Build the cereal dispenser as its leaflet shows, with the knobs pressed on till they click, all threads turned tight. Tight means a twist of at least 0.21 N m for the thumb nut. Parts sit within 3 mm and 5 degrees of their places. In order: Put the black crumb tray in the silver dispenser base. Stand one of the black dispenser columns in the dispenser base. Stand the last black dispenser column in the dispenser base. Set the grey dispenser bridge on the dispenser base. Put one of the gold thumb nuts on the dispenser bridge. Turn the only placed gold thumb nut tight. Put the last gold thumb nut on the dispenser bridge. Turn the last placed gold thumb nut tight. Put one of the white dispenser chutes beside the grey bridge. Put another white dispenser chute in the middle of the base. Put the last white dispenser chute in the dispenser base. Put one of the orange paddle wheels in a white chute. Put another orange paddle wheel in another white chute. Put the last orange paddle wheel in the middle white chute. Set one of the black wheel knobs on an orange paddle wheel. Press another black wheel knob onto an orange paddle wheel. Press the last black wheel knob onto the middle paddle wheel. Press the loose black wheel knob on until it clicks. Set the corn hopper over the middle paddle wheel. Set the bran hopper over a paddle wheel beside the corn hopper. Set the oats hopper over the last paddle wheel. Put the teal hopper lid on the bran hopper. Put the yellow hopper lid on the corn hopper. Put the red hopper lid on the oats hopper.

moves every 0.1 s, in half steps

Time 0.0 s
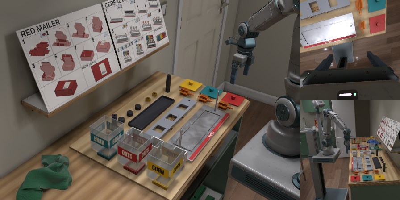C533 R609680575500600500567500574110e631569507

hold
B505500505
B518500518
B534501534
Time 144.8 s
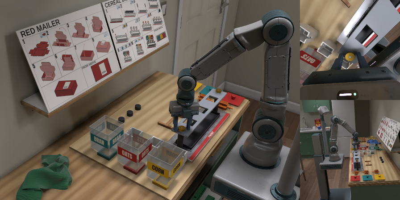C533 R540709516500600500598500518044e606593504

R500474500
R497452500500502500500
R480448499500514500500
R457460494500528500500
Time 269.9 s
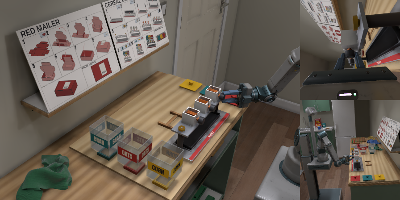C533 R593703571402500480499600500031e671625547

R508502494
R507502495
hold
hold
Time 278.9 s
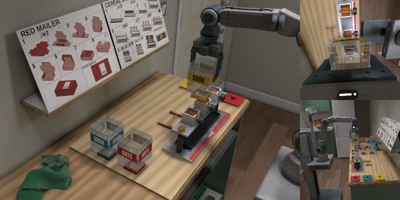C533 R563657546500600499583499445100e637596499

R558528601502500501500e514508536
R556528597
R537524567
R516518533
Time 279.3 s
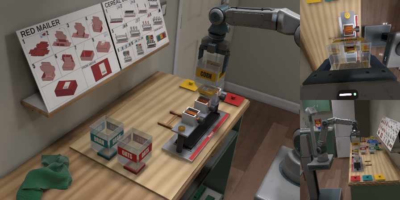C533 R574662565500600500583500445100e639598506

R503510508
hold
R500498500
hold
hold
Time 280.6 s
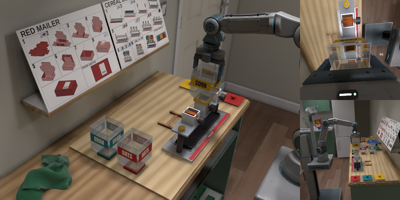C533 R567669556500600500583500445100e637597503

hold
hold
hold
R500506500
R500514500
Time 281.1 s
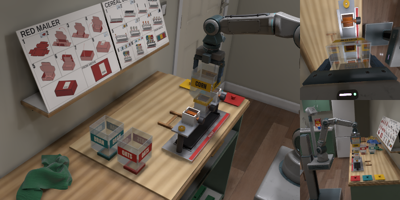C533 R567670556500600500583500445100e637597503

R500514500
hold
hold
R500498500
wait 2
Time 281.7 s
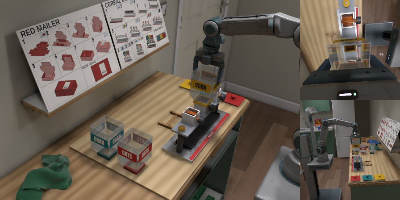C533 R567671556500600500583500445100e637597504

hold
R500500500500500500510
hold
hold
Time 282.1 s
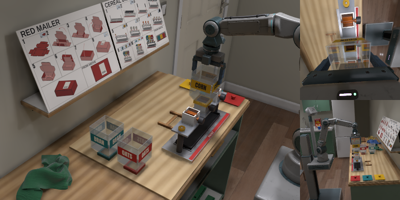C533 R567671556500600500583500445110e637597504

hold
R500492500
R500470500
R500448500
R502434501
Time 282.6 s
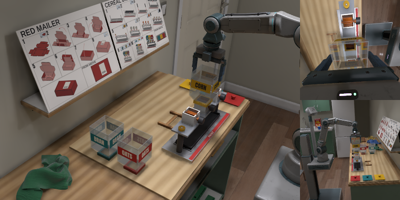C533 R567666556500600500583500445110e637597503

R511436494
R537444476
R555458458498496499500
R552470447500488500500
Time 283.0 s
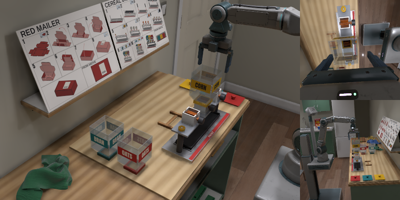C533 R573655552500600500584500445110e641594496

R516486448500476500500
R464500453500460500500
R421508457498448499500
R395514462498440499500
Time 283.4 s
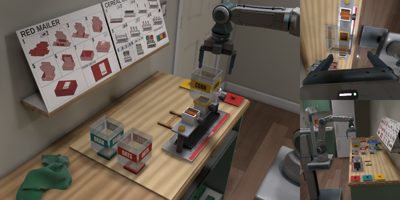C533 R569653542500600500595500467110e642594492

R388514463500438500500
R387510462502436501500
R387508465499436502500
R386506466499438502500e417544558
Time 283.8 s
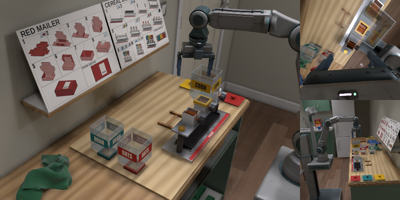C533 R546656534500600500599500511110e628599503

R385504471500438500500e409554553
R385502471502438501500e399562539
R385502471500438503500
R387506471500442503500
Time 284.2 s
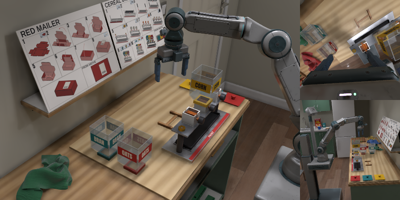C533 R523656528500600500585500552110e608612512

R390514470503446505500
R394526469505454507500
R400536468508464509500
R404546470509472511500
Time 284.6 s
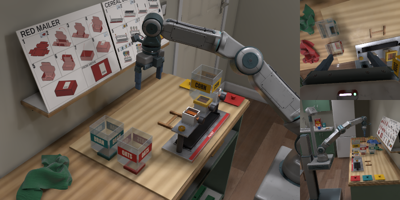C533 R502661522497600502564501577110e587627508

R409556471512480513500
R413568469514488518500
R417578470514494520500
R421582468514498523500
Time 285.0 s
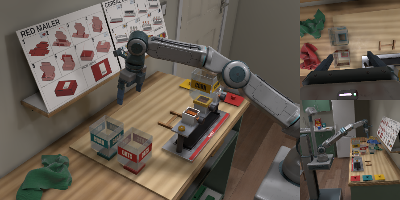C533 R484674516486598510555500583110e578637501

R423582470513500522500
R430580473513502519500
R442576484508502515500
R460566497505500510500
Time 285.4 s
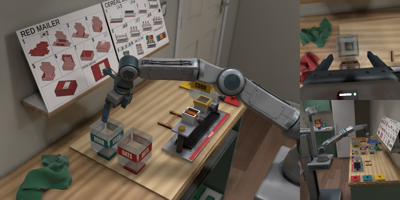C533 R470690511474595518555500583110e573642498

R478550504
R490528505
hold
hold
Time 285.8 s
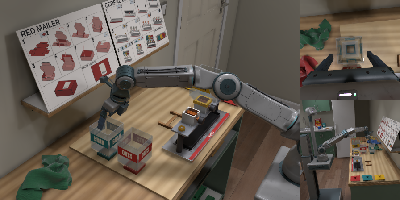C533 R467697511472594519555500584110e571646498

hold
R490522505
R484546510502500501500
R478566513
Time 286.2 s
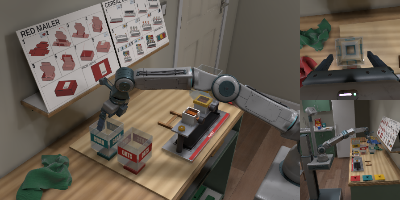C533 R466702512472594519555500584110e570649498

R481562513
R485552511
R486538509
R493520505
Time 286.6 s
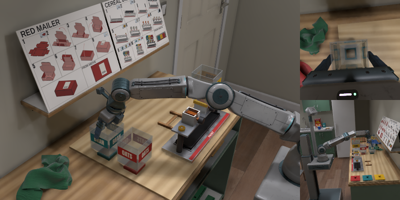C533 R462712515471594519555500584110e567657498

hold
hold
R502500501500502500484
hold
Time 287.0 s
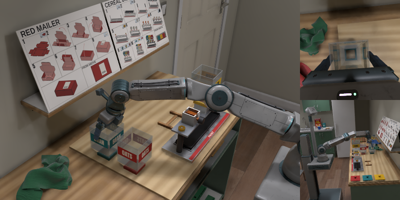C533 R462713515471594519555500583105e567657497

R500500500
hold
hold
hold
R503476500
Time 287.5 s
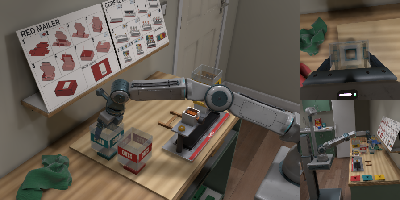C533 R462713515472594520556500583100e566658497

R506450502
R517416507e516462512
R531400514e527442521
R538390520e537432519
